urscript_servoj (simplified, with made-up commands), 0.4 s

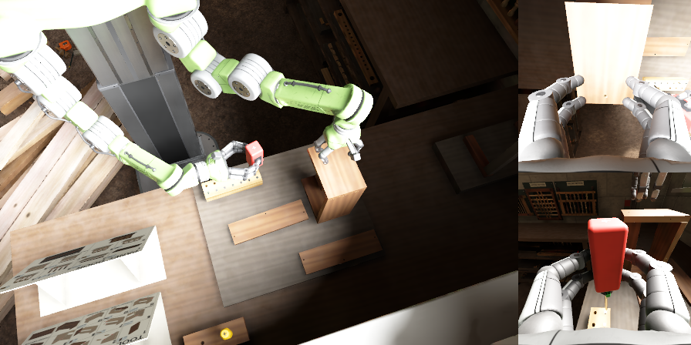R joints -38 -9 49 66 90 -73 43, 387 303 1067, -8 98 -17, 100 8 1, 35, tips 18 -23 145, 18 28 146, -18 28 146, -18 -23 144. L joints 39 31 82 5 70 -160 121, 482 529 1150, 1 1 -100, 1 -100 -1, 60, tips 19 38 147, 18 -38 146, -18 -38 147, -18 38 147. Torso joints 753. Base. Camera 901 188 2208, -37 10 -92, 30 95 -2
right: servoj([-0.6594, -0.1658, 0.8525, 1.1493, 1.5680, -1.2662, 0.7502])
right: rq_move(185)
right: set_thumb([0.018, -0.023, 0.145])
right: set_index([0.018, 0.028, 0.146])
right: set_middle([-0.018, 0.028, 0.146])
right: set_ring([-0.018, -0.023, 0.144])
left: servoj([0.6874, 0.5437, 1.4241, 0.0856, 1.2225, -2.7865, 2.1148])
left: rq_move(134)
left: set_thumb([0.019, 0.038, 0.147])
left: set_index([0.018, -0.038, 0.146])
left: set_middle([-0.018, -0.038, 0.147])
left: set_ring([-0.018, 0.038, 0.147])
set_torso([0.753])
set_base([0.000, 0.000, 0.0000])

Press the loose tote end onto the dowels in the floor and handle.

right: servoj([-0.6768, -0.1478, 0.8373, 1.1310, 1.5694, -1.2553, 0.7313])
right: rq_move(214)
right: set_thumb([0.019, 0.015, 0.124])
right: set_index([0.016, -0.026, 0.113])
right: set_middle([-0.020, -0.026, 0.114])
right: set_ring([-0.020, 0.026, 0.110])
left: servoj([0.6876, 0.5429, 1.4229, 0.0868, 1.2221, -2.7857, 2.1140])
left: set_thumb([0.019, 0.038, 0.146])
left: set_ring([-0.018, 0.037, 0.147])
set_base([0.000, 0.000, 0.0004])
